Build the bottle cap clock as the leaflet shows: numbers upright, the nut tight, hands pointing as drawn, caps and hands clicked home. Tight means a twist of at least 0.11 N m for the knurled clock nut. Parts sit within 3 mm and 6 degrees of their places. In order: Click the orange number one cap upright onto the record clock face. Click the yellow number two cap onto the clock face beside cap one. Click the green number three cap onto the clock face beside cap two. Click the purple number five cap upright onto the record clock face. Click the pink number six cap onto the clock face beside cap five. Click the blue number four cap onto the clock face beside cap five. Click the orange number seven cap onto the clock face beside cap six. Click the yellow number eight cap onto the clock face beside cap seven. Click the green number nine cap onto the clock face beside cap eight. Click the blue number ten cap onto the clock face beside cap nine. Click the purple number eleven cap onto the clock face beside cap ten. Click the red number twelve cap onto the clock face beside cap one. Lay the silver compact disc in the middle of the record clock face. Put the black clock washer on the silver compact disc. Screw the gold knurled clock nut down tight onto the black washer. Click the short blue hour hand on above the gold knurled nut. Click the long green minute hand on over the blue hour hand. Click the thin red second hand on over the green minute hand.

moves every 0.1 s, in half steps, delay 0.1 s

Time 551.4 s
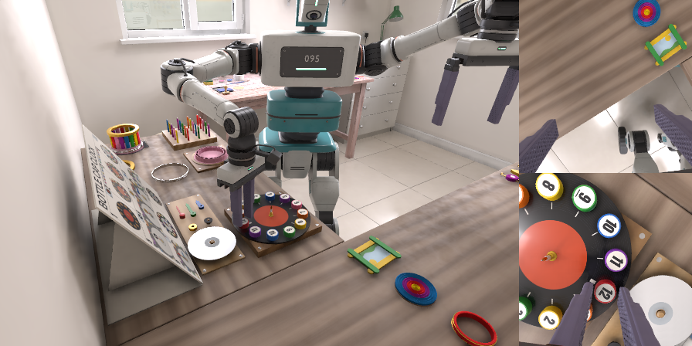C529 R489624407500600500443500418034e441545463 L617558416500600500401500489128e648506483

R500498500500500500482
hold
R500500500
hold
hold
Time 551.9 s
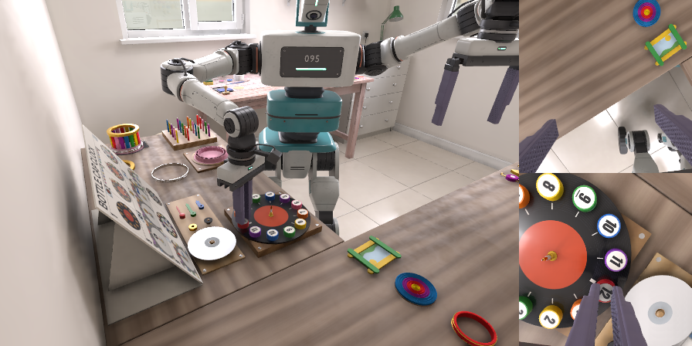C529 R489623406500600500443500418016e441544463 L617558416500600500401500489128e648506483

hold
R500504500
R500508500
R500516500
R500522500
